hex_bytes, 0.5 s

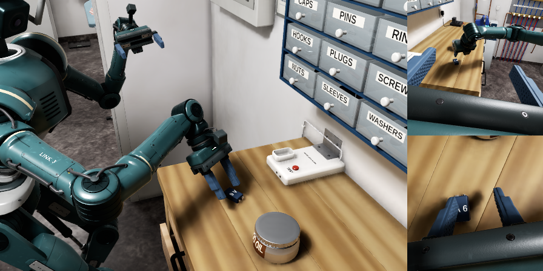R 43 588 710, 45 82 -34, -60 0 -80, 54. L -195 352 1087, 40 9 -91, -91 12 -39, 110. Camera 1545, -2 52 85, 100 3 0

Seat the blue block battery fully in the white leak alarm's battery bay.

78273D7AE7CF7FF847837800800801800800800000
